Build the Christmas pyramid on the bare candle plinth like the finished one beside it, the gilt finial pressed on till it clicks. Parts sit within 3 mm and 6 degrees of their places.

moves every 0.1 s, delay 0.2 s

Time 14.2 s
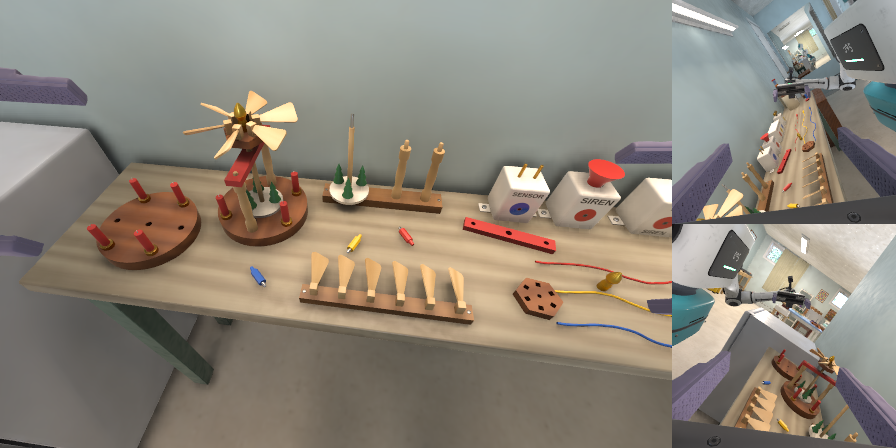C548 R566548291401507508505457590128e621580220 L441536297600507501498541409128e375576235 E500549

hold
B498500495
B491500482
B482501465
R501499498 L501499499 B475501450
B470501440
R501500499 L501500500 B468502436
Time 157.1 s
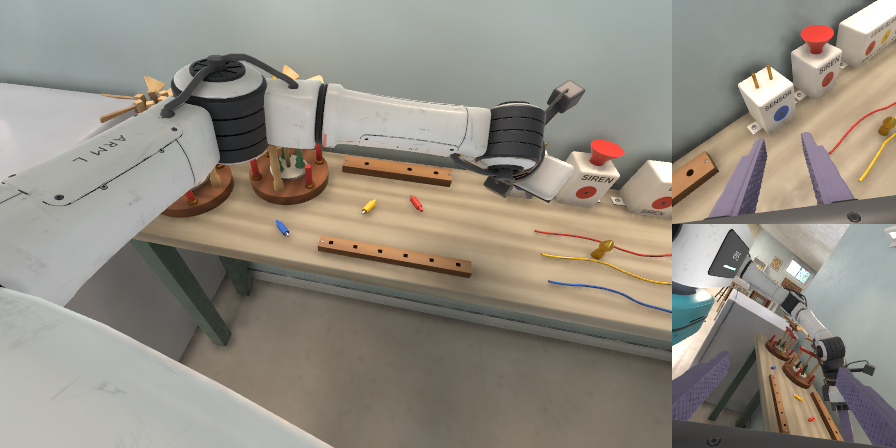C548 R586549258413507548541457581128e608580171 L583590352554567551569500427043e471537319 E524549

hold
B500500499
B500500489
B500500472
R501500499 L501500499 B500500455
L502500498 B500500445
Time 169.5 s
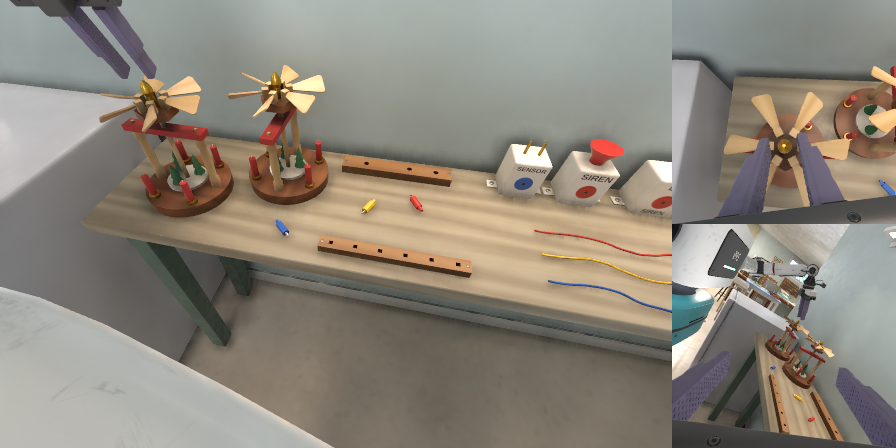C548 R586548258413507548541457580128e608580171 L418551376501593536600500498025e384526298 E524549

L500502500484500501500
L499501500486500501500
L500502500491500501500
L500502500
hold
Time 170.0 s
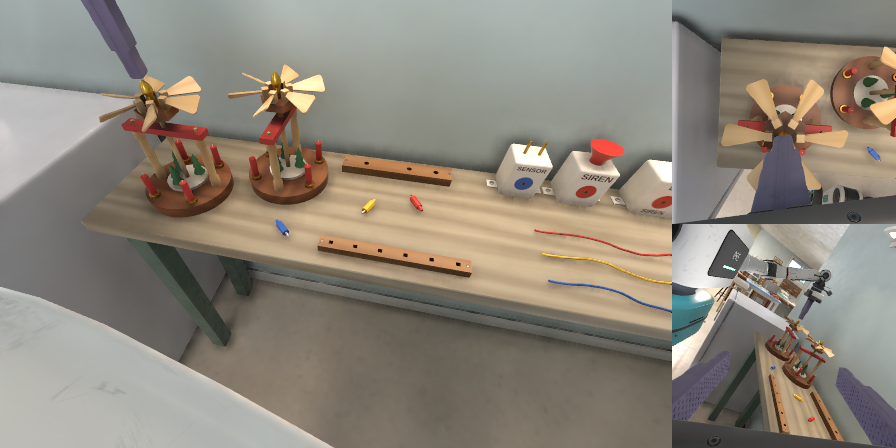C548 R586548258413507548541457580128e608580171 L418552376500600508600500499000e396520308 E524549

hold
hold
L500503501
L500505500
L500506500
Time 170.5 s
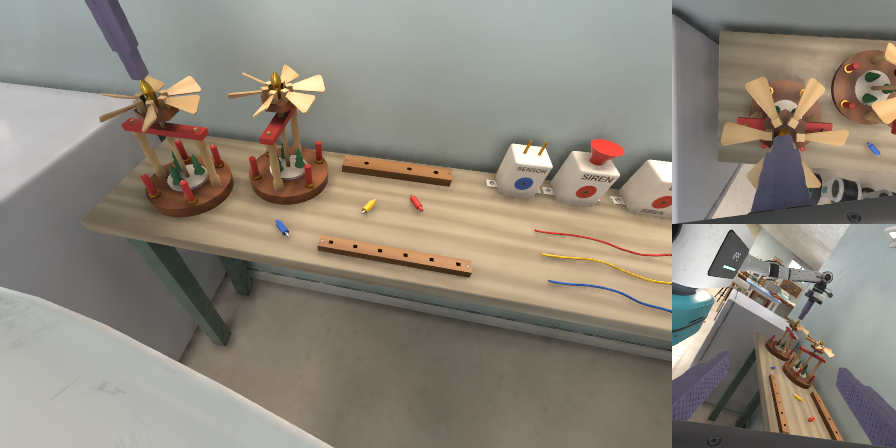C548 R586548258413507548541457580128e608580171 L418553376500600507600500499000e396521308 E524549

L500505500
L499505500
hold
hold
hold
L499507501
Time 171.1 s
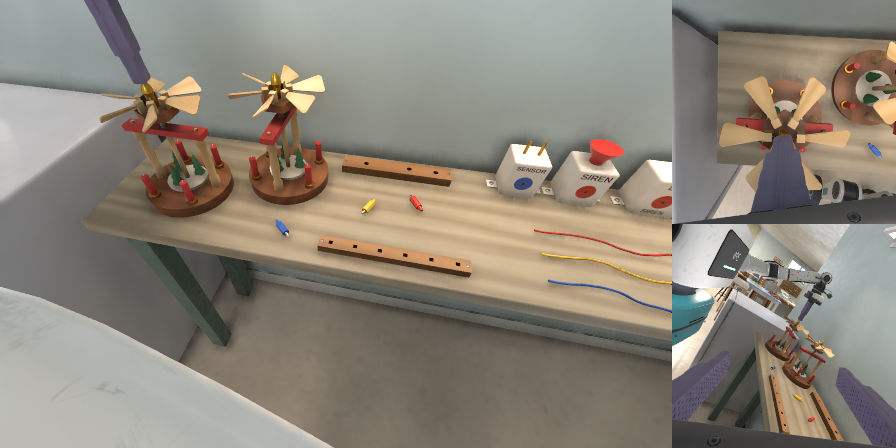C548 R586548258413507548541457580128e608580171 L418554376500600507600500499000e395521308 E524549

L499509501499500500500
L498512501
L498513501498500500500
hold
hold
L497513501
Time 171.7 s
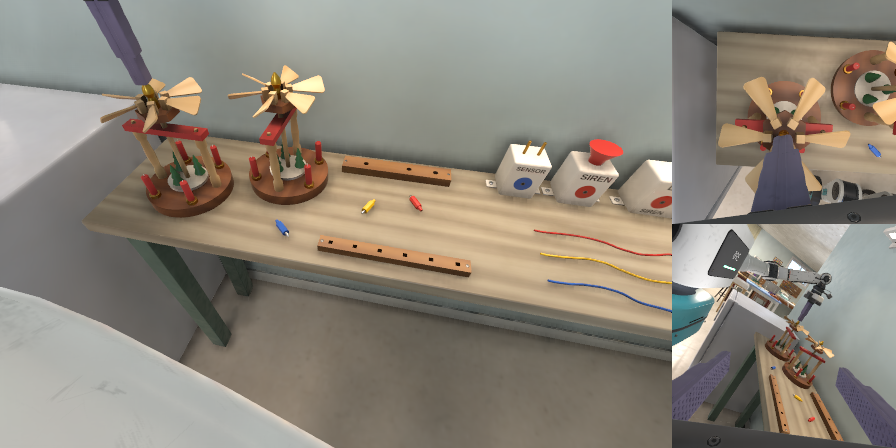C548 R586548258413507548541457580128e608580172 L418554376501600507600499498000e395522309 E524549

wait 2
L497508501
L498504500
L499499500500500500500
L500495500501500500536
L500494500
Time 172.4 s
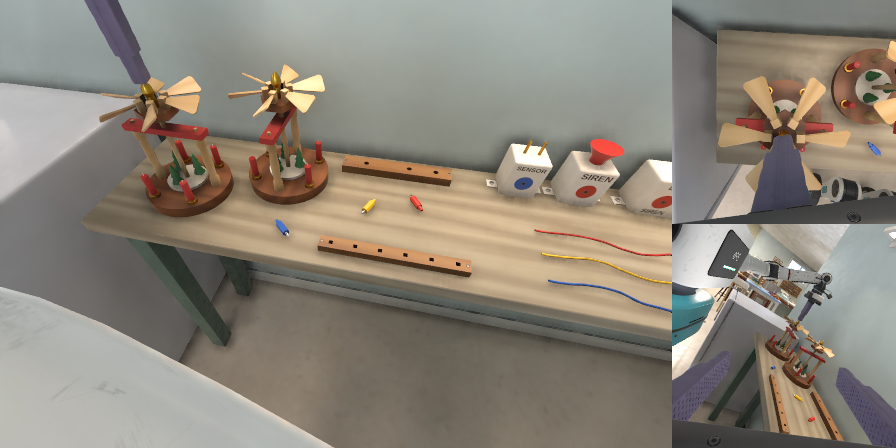C548 R586548258413507548541457581128e608580171 L418554376500600506600500499000e396521308 E524549

hold
hold
hold
hold
L500501501
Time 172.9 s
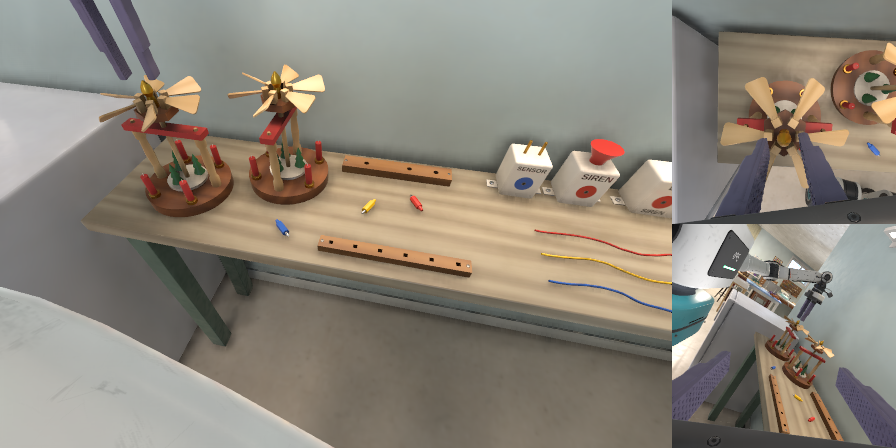C548 R586548258413507548541457580128e608580171 L418552376500600507600500499036e396521308 E524549

L500507502
L500513503
L500515503
L500514503
L500509502
hold
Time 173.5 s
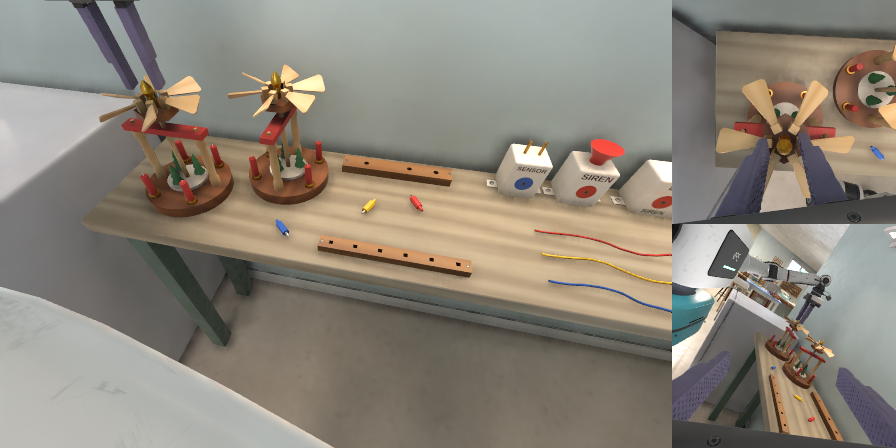C548 R586548258413507548541457581128e608580171 L418557377500600507600500499036e395522308 E524549

hold
hold
hold
L500500500500500500464
hold
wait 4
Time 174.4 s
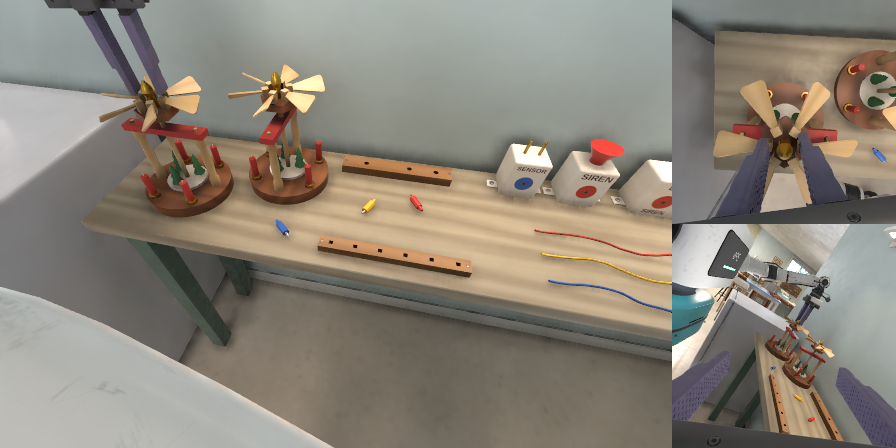C548 R586548258413507548541457581128e608580171 L418559377500600507600500499026e395523308 E524549

L500499500
L500498500
L500497500
L500496500
L500496500
hold
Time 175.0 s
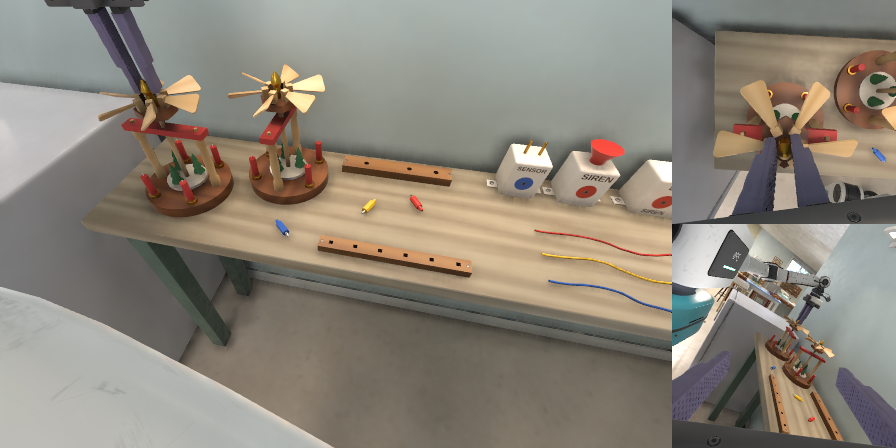C548 R586548258413507548541457581128e608580171 L418558377500600507600500499018e395523308 E524549

hold
hold
L500503500500501500500
L500505500500502500519
L500504500
hold
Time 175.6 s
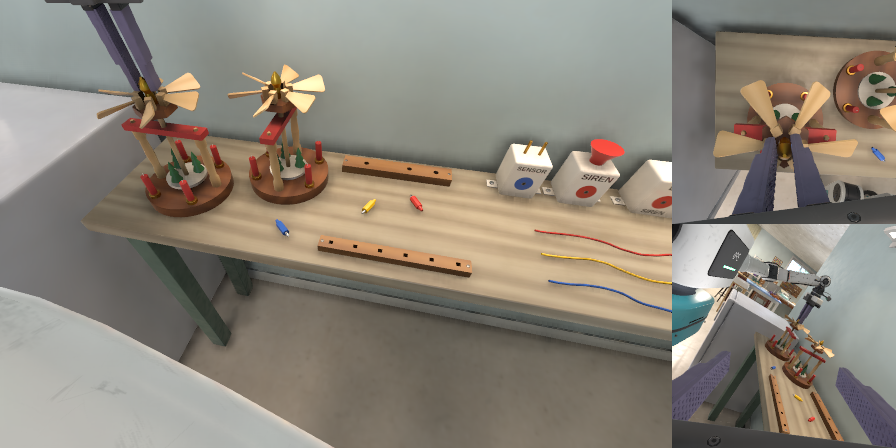C548 R586548258413507548541457581128e608580171 L418558377500600507600500497018e395523308 E524549

hold
hold
hold
hold
hold
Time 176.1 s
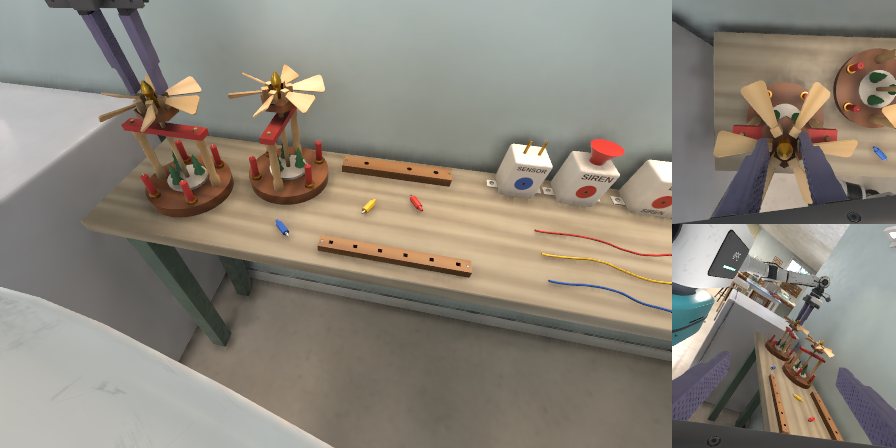C548 R586548258413507548541457581128e608580171 L418559377500600507600500497037e395523308 E524549

L500488500
L500476499500500500504
L501471496502500500500
L502473493505500500520e494488493
L503480484510500500500e477497481
L505487474514500500526
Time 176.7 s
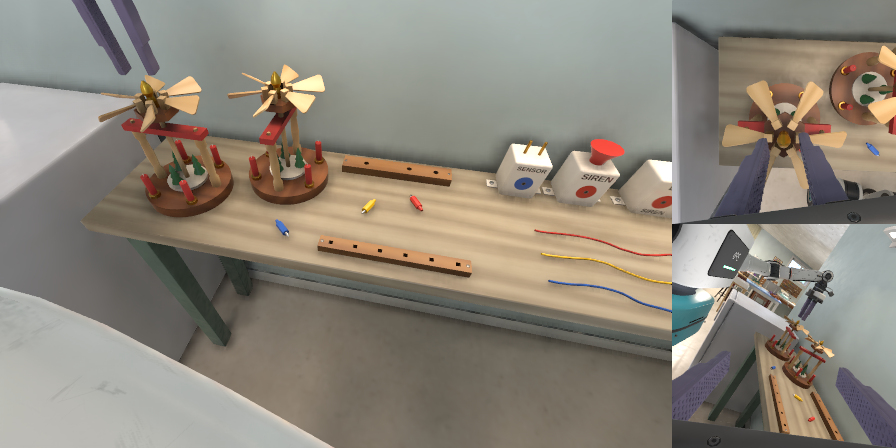C548 R586548258413507548541457581128e608580171 L418548376501599511600500497047e395519307 E524549

L506492469516500499500
L507493468517500499516
L508493468518500499500
L507493467517500499511
L506494470515500499500
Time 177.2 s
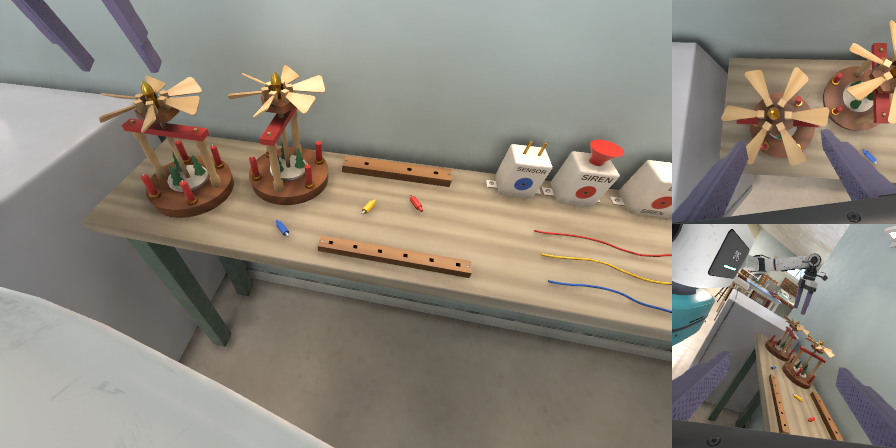C548 R586549258413507548541457581128e608580171 L422542360501591541600501497089e378526291 E524549

L506495476512500499500
L504497486507501499500
hold
hold
hold
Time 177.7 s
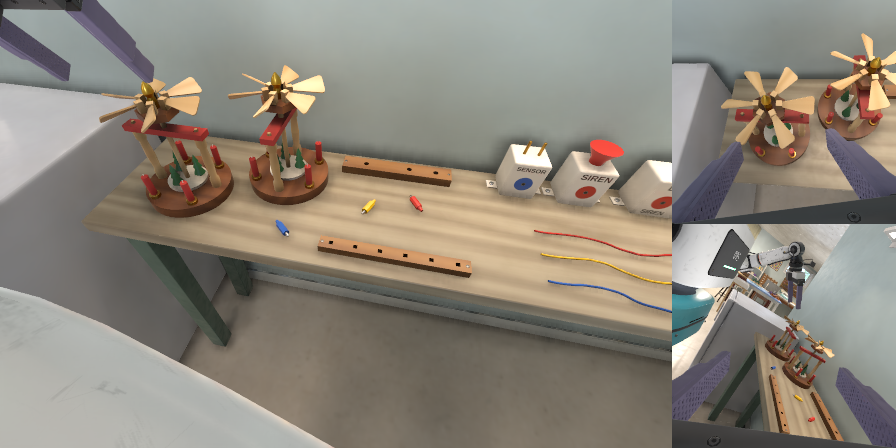C548 R586548258413507548541457581128e608580171 L424540349502582558600500497100e372531280 E524549

hold
hold
hold
hold
hold
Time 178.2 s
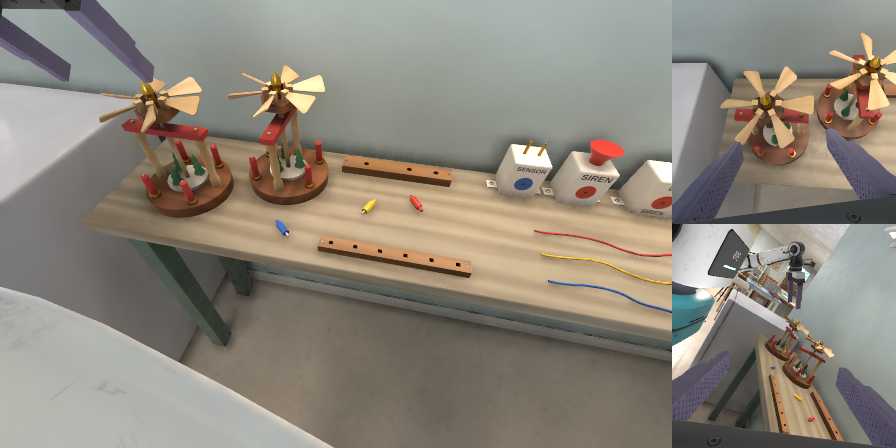C548 R586548258413507548541457581128e608580171 L424540349502582557600500496100e372531280 E524549

hold
hold
hold
hold
hold
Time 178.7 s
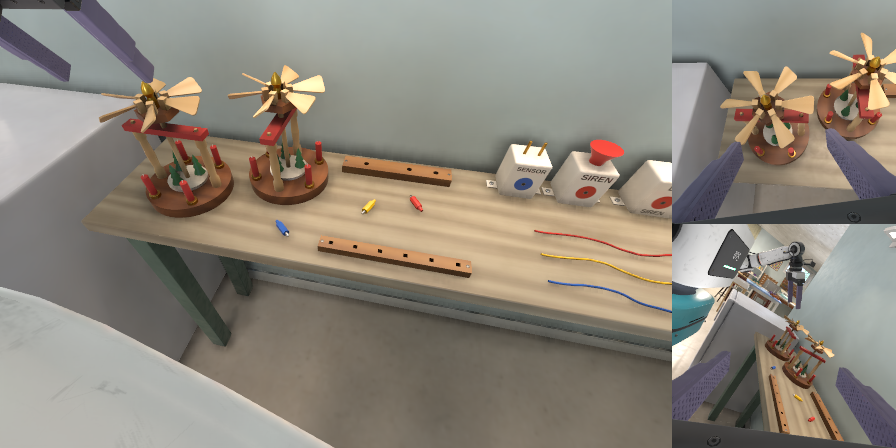C548 R586548258413507548541457581128e608580171 L424540349502582557600500496100e372531280 E524549

done
